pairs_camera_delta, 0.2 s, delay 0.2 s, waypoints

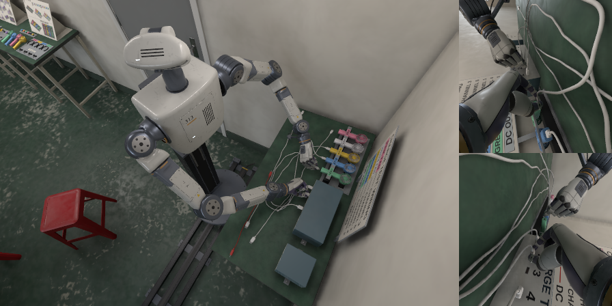R 383 202 1185, 80 55 25, 44 -81 38, 2, tips 16 35 124, 16 59 125, 6 45 62, -10 43 56, -22 41 51. L 452 70 1252, 74 62 28, 51 -77 38, 1, tips 15 -36 124, 16 -59 126, 7 -45 63, -10 -43 57, -22 -42 51. Base. Camera 1214, -11 -50 -86

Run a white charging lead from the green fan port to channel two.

R: position x=+0 y=+0 z=+1 grip=-2 thumb thumb_x=+4 thumb_y=+36 thumb_z=-18 index index_x=+7 index_y=-35 index_z=-20 middle middle_x=+0 middle_y=+0 middle_z=+0 ring ring_x=+0 ring_y=+0 ring_z=+0 little little_x=+1 little_y=-1 little_z=+1 | L: position x=+0 y=+0 z=+0 rotation rx=-2.7 ry=+3.5 rz=-1.9 grip=-1 thumb thumb_x=+1 thumb_y=-8 thumb_z=-2 index index_x=+1 index_y=+8 index_z=-2 middle middle_x=+0 middle_y=+0 middle_z=+0 ring ring_x=+0 ring_y=+0 ring_z=+1 little little_x=+0 little_y=+1 little_z=+1 | base forward=+0 left=+0 turn_left=+0.0
